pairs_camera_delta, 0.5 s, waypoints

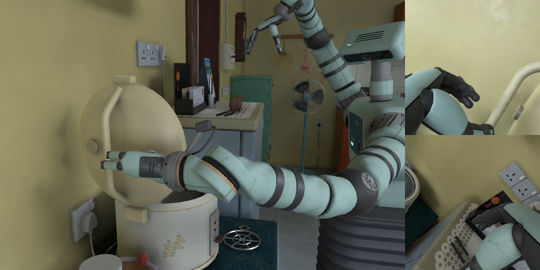R 198 -271 1047, 0 98 21, -97 -5 22, 81, tips 13 -10 103, 18 89 104, 3 90 105. L -146 44 608, -52 0 86, 86 4 52, 34, tips 12 -16 104, 18 -63 105, 4 -63 105. Camera 527, 0 -98 -21

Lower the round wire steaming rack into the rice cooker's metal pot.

R: position x=+0 y=+0 z=+0 rotation rx=+0.0 ry=+0.0 rz=+0.1 | L: position x=-1 y=+0 z=+1 rotation rx=+0.1 ry=+0.1 rz=+0.1 grip=+7 thumb thumb_x=+0 thumb_y=+11 thumb_z=+2 index index_x=-2 index_y=-12 index_z=+2 middle middle_x=+0 middle_y=+16 middle_z=-11
